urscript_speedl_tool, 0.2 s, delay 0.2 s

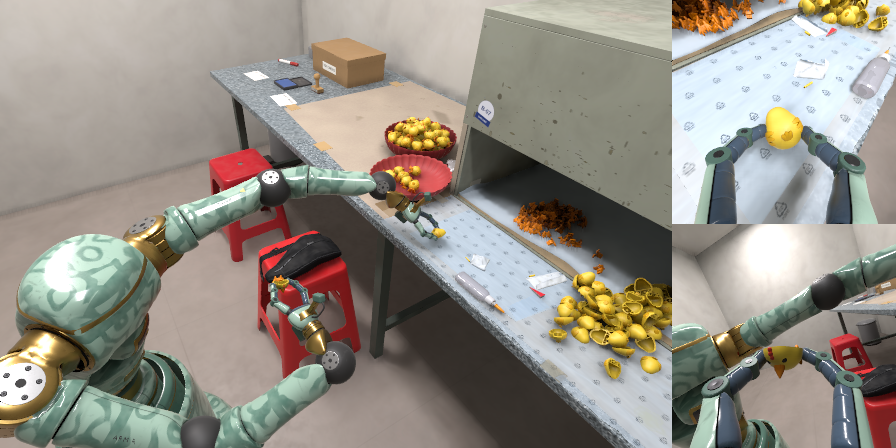R -104 552 518, -57 -24 79, 72 32 62, 24, tips 0 -18 96, 0 17 97. L 231 616 746, 76 59 -28, -34 0 -94, 24, tips 0 17 96, 0 -17 96. Camera 1411, -1 62 79, 100 1 0

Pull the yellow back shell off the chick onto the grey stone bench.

speedl(in_tool([0.000, 0.000, 0.000, 0.00, 0.00, 0.00]), a=5) # right
rq_move(228) # right
set_thumb([0.000, 0.000, 0.000]) # right
set_index([0.000, 0.000, 0.000]) # right
speedl(in_tool([-0.021, 0.000, 0.017, 0.03, 0.00, -0.05]), a=5) # left
rq_move(230) # left
set_thumb([0.000, 0.000, 0.000]) # left
set_index([0.000, 0.000, 0.000]) # left
